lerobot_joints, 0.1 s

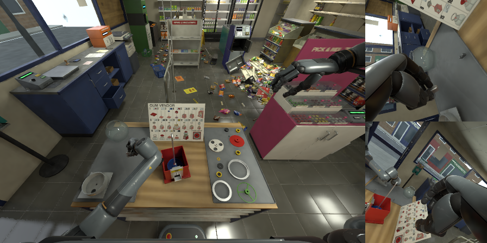R joints 31 65 15 88 122 -102 -48, 517 -360 574, 8 39 -92, 18 90 40, 33, tips 17 22 124, 26 71 125, 6 71 125, -13 40 67. L joints 2 20 -32 103 -32 -93 33, 480 286 199, -19 60 -78, -96 -27 2, 3, tips 17 -37 123, 24 -57 125, 6 -57 124, -14 -43 56. Torso joints 937. Base. Head 0 46. Camera 130 0 813, 70 0 -72, 0 -100 0
{"right_j1.pos": 31.4, "right_j2.pos": 65.5, "right_j3.pos": 15.0, "right_j4.pos": 87.8, "right_j5.pos": 122.5, "right_j6.pos": -101.9, "right_j7.pos": -48.1, "right_grip.pos": 34, "right_thumb_x.pos": 16.7, "right_thumb_y.pos": 22.0, "right_thumb_z.pos": 123.9, "right_index_x.pos": 25.7, "right_index_y.pos": 71.3, "right_index_z.pos": 125.0, "right_middle_x.pos": 5.6, "right_middle_y.pos": 70.8, "right_middle_z.pos": 124.9, "right_ring_x.pos": -13.1, "right_ring_y.pos": 39.8, "right_ring_z.pos": 67.0, "left_j1.pos": 1.9, "left_j2.pos": 20.2, "left_j3.pos": -31.6, "left_j4.pos": 103.1, "left_j5.pos": -32.3, "left_j6.pos": -92.7, "left_j7.pos": 33.5, "left_grip.pos": 4, "left_thumb_x.pos": 17.0, "left_thumb_y.pos": -36.6, "left_thumb_z.pos": 122.7, "left_index_x.pos": 24.3, "left_index_y.pos": -56.7, "left_index_z.pos": 124.9, "left_middle_x.pos": 5.6, "left_middle_y.pos": -56.6, "left_middle_z.pos": 124.5, "left_ring_x.pos": -13.6, "left_ring_y.pos": -43.1, "left_ring_z.pos": 56.3, "t1.pos": 936.7, "forward.pos": 0.0, "left.pos": 0.0, "turn_left.pos": 0.0, "pan.pos": 0.0, "tilt.pos": 45.9}

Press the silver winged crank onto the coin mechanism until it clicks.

{"right_j1.pos": 31.4, "right_j2.pos": 65.5, "right_j3.pos": 15.0, "right_j4.pos": 87.8, "right_j5.pos": 122.5, "right_j6.pos": -101.9, "right_j7.pos": -48.1, "right_grip.pos": 34, "right_thumb_x.pos": 16.5, "right_thumb_y.pos": 21.5, "right_thumb_z.pos": 123.6, "right_index_x.pos": 25.9, "right_index_y.pos": 71.8, "right_index_z.pos": 124.8, "right_middle_x.pos": 5.6, "right_middle_y.pos": 70.6, "right_middle_z.pos": 124.8, "right_ring_x.pos": -13.1, "right_ring_y.pos": 39.8, "right_ring_z.pos": 67.5, "left_j1.pos": 0.3, "left_j2.pos": 21.7, "left_j3.pos": -36.1, "left_j4.pos": 103.6, "left_j5.pos": -33.8, "left_j6.pos": -94.0, "left_j7.pos": 28.9, "left_grip.pos": 0, "left_thumb_x.pos": 21.9, "left_thumb_y.pos": -68.1, "left_thumb_z.pos": 107.2, "left_index_x.pos": 22.4, "left_index_y.pos": -36.2, "left_index_z.pos": 115.4, "left_middle_x.pos": 5.6, "left_middle_y.pos": -39.8, "left_middle_z.pos": 115.5, "left_ring_x.pos": -13.5, "left_ring_y.pos": -43.1, "left_ring_z.pos": 56.3, "t1.pos": 936.7, "forward.pos": 0.0, "left.pos": 0.0, "turn_left.pos": 0.0, "pan.pos": 0.0, "tilt.pos": 45.9}
